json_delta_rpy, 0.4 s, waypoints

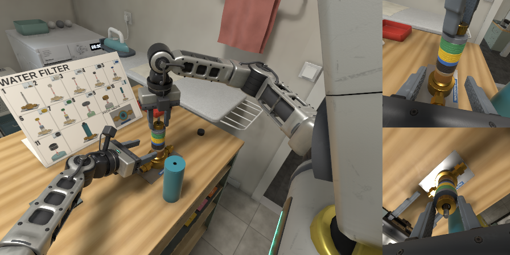R 489 -209 185, 0 0 -100, -54 -84 0, 39. L 494 -148 114, -6 -94 -34, -100 7 0, 68. Base. Camera 171 179 584, 36 -69 -63, -83 -54 13

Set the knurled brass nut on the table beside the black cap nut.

{"right": {"position": {"x": 0.1, "y": -0.1, "z": -0.1}, "rotation": {"roll": 0.0, "pitch": 0.0, "yaw": -55.1}}, "left": {"position": {"x": 0.0, "y": -0.1, "z": -0.1}}, "base": {"forward": -0.3, "left": -0.1, "turn_left": 0.0}}
